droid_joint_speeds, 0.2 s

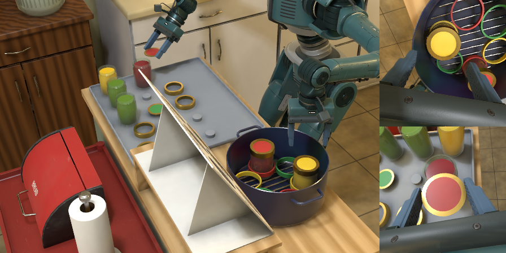R joints 86 55 -98 120 35 -57 -109, 537 -177 125, 74 16 -65, 21 -98 0, 64. L joints 93 86 -80 82 -93 102 -121, 386 578 187, 0 2 -100, 89 -47 -1, 78. Torso joints 431. Base. Camera 1122 1552 1141, -30 -74 -60, -91 41 -5

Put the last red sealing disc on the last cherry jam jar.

[0.02, -0.36, 0.04, -0.56, 0.17, 0.16, -0.17, 0.47, 0.04, -0.05, 0.11, -0.05, -0.03, 0.17, 1.04, 0.29, 0.000, 0.000, 0.000, 0.00]
